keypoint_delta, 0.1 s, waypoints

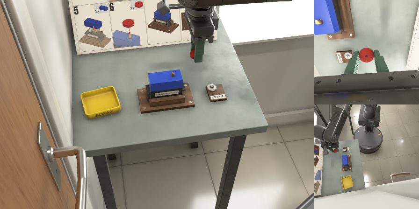R 91 655 751, 0 100 -1, -15 1 99, 32. Camera 739, -1 75 66, 100 2 0

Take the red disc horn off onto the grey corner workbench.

R508539510499500513502500491
